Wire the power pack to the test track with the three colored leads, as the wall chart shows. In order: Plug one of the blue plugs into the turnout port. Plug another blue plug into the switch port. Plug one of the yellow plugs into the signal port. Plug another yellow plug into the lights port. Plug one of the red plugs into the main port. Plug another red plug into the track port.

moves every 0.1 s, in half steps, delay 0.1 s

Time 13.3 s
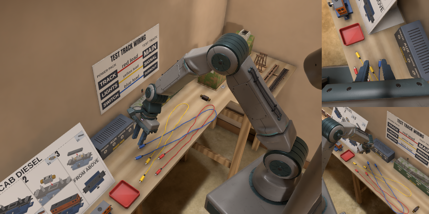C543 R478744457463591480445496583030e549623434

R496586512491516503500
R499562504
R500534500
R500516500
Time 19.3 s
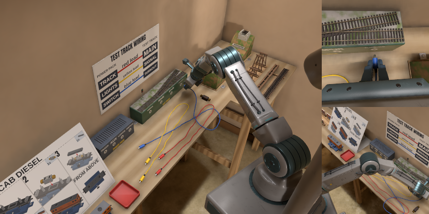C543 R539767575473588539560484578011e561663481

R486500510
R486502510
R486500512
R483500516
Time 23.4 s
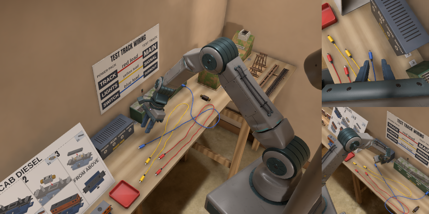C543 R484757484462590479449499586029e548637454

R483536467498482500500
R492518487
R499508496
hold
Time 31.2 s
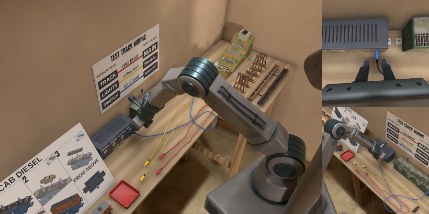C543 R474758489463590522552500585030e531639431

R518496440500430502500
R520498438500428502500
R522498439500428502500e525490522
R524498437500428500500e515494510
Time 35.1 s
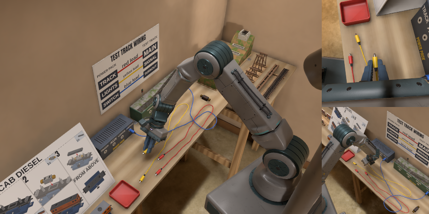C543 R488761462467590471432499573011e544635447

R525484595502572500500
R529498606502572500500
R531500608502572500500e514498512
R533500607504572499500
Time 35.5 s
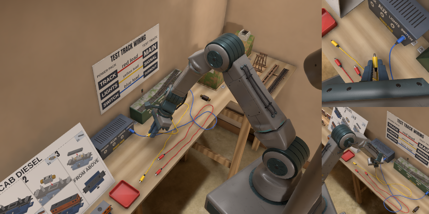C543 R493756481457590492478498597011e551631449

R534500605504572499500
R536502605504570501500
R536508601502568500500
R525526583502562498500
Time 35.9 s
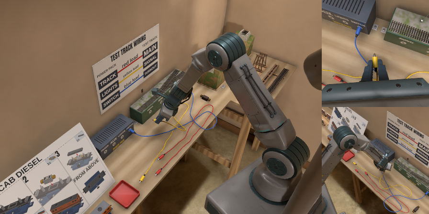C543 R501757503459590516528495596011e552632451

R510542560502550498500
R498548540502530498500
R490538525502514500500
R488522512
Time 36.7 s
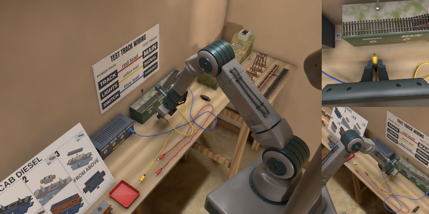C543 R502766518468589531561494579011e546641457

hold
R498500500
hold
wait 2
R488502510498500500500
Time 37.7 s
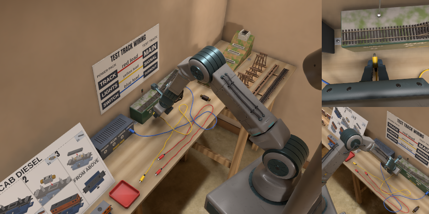C543 R498767522469590530561495579011e540645454

R488500510
R486500510
R486500510
R486500514
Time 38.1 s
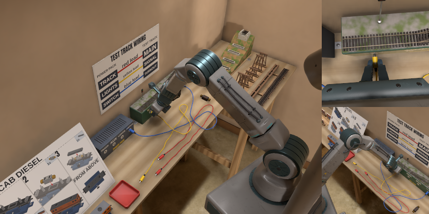C543 R495767523469590530561495579011e536648452

R484500514
R486500514
hold
hold
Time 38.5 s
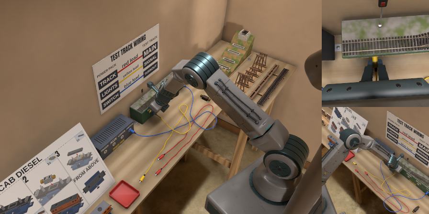C543 R494767524469590530561495579011e534650451

R497500504e498500498
R502498498e502494498
Re504494501
R502498498
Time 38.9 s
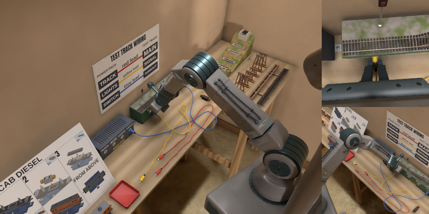C543 R494767524469590530561494579011e534650451

hold
hold
R500498500
R500498500500500500518
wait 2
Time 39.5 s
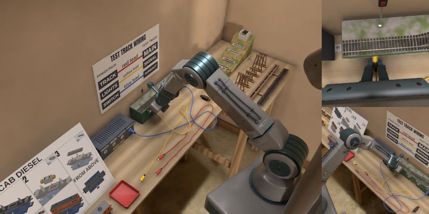C543 R494767524469590530561494579011e534649451

R500500500
R500498500
R510480491
R519458483500498500500
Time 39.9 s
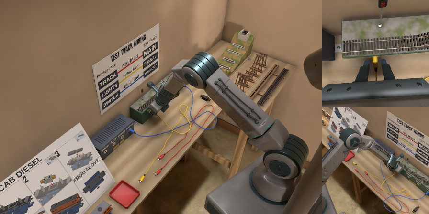C543 R494767524469590530561494579029e534649451

R517440468500486500500
R508438453500470500500
R491456418498450500500
R481480383496436499500
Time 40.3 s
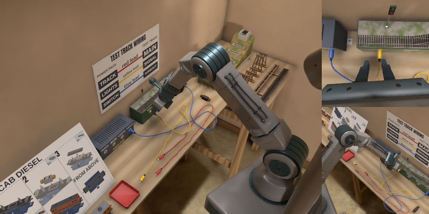C543 R496755517465590526549494587029e540639447

R474496364496430501500e530466489
R474498360498428502500
R475498356496426501500
R477498356496426499500
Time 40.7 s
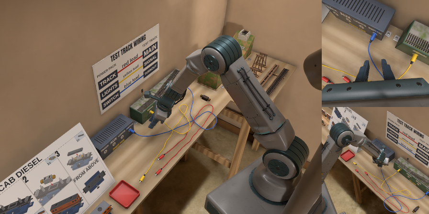C543 R491754489457590505502496600029e547631445

R479500357496426499500
R479500357496428499500
R482502359496428499500e479498470
R483508368496430499500e471506469
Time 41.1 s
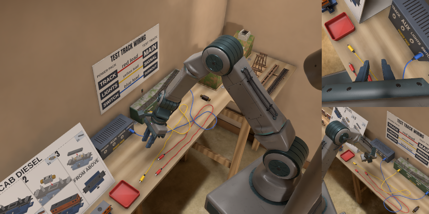C543 R486754460462590481452498588029e547628440

R488522389496436499500e465518480
R491534416498446500500
R495538442498460500500
R496534463498472500500
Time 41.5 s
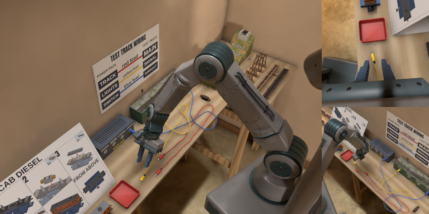C543 R483759439474590466420500560029e541631436

R499520482498484500500
hold
hold
hold
R500524502502496500495
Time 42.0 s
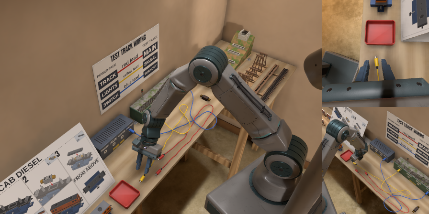C543 R483763435478590462414501551029e537635437

R499548504502494500500
R499556504500494500500
R499548504500496502500
R500538500
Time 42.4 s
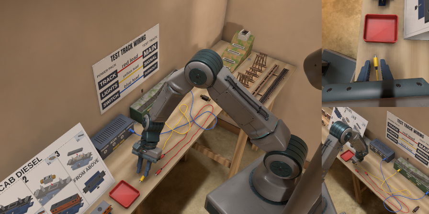C543 R483770436479590462413500549024e534640440

R500532500e487524508
R500520500
hold
hold
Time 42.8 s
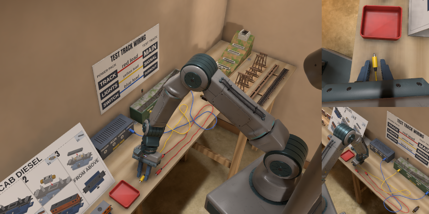C543 R483777436479590462412500548024e531645442

R500500500500500500475
hold
hold
hold
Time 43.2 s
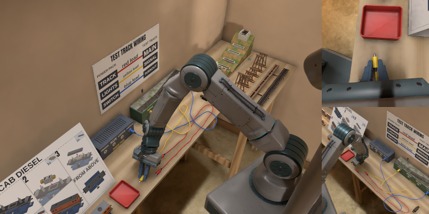C543 R483777436479590462412500548011e531645442

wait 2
R499476504500506500500
R497452508500516498500
R493442515500534498500
R490448523498550498500
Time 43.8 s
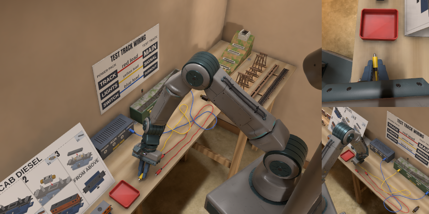C543 R482772437477590463415500552011e533642441

R487452532498562500500
R485452540498568500500e531458485
R484462546498570500500e523468483
R483476554498572500500
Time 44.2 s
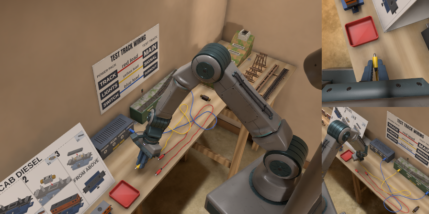C543 R480762443465590474443501582011e540633438

R483490564500572500500
R483496570500572500500
R483498570498572500500
R483500570498572500500
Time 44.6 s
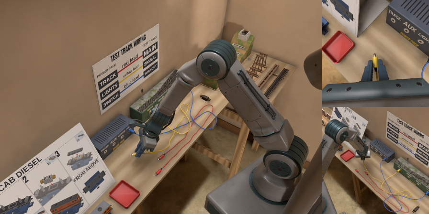C543 R477759455456590494490502600011e543630438

R484500570498570500500
R487506569498568498500
R484516558500562500500
R485530542500552500500e448536461
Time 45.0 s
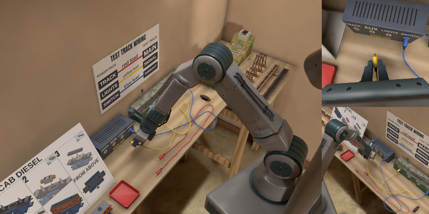C543 R474759470458590514540504592011e538632434

R487536532500532500500e454540474
R480532521500514500500e464538486
R486520512e482524501
Re493508503
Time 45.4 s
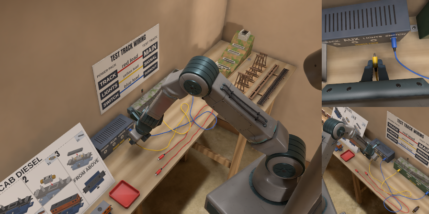C543 R471765477463590524561504579011e529640429

hold
hold
hold
R488506510
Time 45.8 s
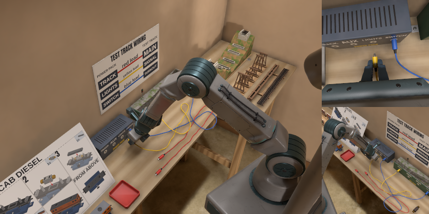C543 R470766477463590524562504579011e528641430

R474508520500498498500
R470508520
R477502515500500498500
R486498512
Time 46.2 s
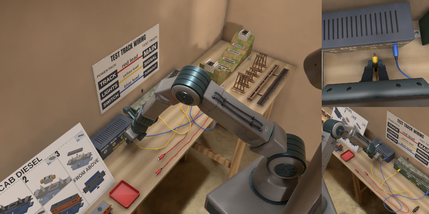C543 R466767480464590524561503579011e524645425

R488500510
R486500510
R488500512
R485502516
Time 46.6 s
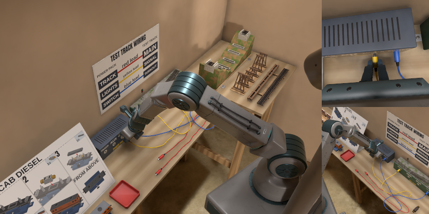C543 R463767482464590524561503579011e521648423

R483502516
R486502514
hold
hold
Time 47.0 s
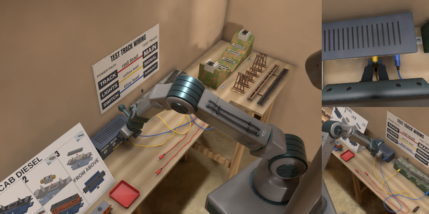C543 R462767483464590523561504579011e520650422

R497500504
R502500498
R503500496
hold
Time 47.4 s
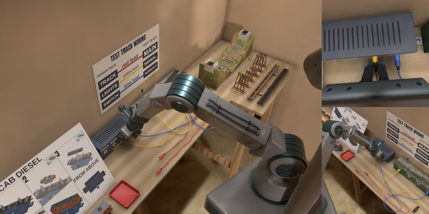C543 R462767483464590524561503579011e520649422

hold
R502500500
R502500502500500500518
R500500502
hold
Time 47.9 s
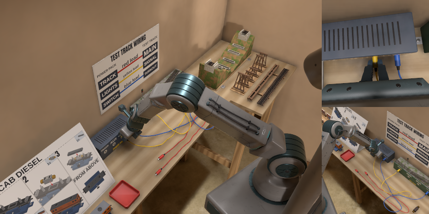C543 R462767483464590524561503579017e520649423

hold
R502496498
R511478492
R523458483500496500500
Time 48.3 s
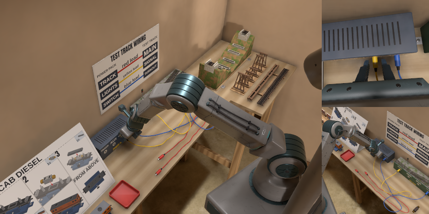C543 R462767483464590524561503579029e520649423

R530446479500482500500e537444498
R536450478500466500500
R547468475500448500500
R561486473502436500500
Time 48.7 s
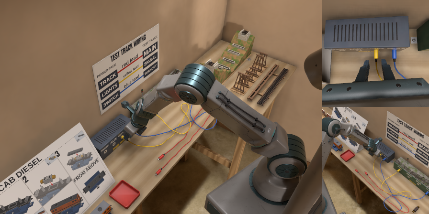C543 R467758479461590520551503586029e528639423

R570496471502428502500
R572498469502426502500
R574498468500426502500e546482540
R576500468500426500500
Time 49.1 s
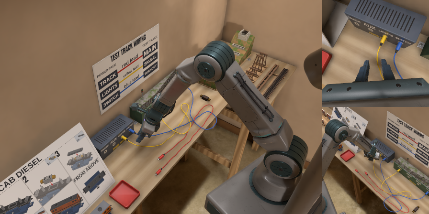C543 R481756473456590501506501600029e542631439

R574506468502428500500
R572514471502430500500
R560522477500436500500
R547528483500444500500
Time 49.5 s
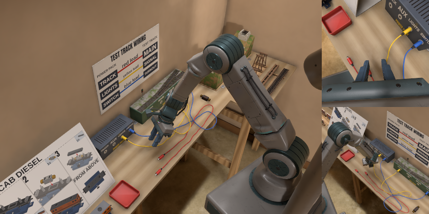C543 R495757467461590481457500590029e549629444

R531526487500458500500
R522522491500472500500
R511512496500486500500
hold
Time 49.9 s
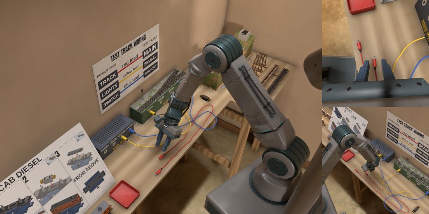C543 R503762464469590470431500572029e549632449

hold
R500522498500500500495
R502546498500502500500e484532522
R502554500
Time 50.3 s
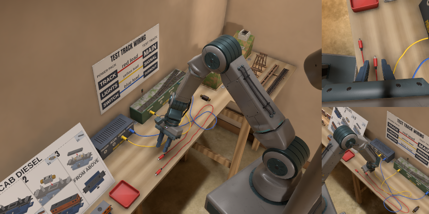C543 R503764463469590469429500570024e548634450

R500546500
R500538500
R502532500
R500518502
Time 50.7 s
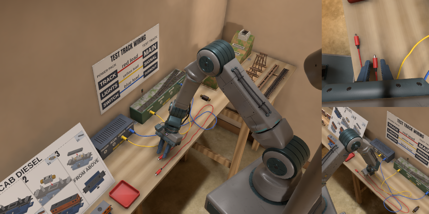C543 R503774463469590469429500571024e545641455

R500506500
hold
R500500500500500500475
R500500500
